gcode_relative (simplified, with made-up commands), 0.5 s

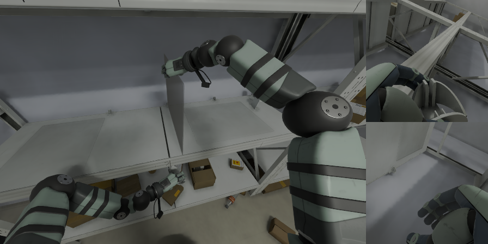R 673 -19 1373, 87 9 -48, -13 99 -5, 24, tips 12 21 104, 18 58 105, 3 57 105, -10 58 102. L 437 -24 925, 48 -52 -71, -25 69 -67, 45, tips 12 -8 104, 20 -67 106, 5 -65 105, -8 -36 47. Base. Head -6 39. Camera 141 -8 1546, 77 -8 -63, -10 -99 0

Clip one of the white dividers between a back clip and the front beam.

T1 G91 G1 X-44.5 Y-7.7 Z4.3 A0.0 B0.0 C0.0 S24.4
T2 G91 G1 X1.4 Y-60.5 Z35.1 A-14.1 B10.5 C8.4 S30.6
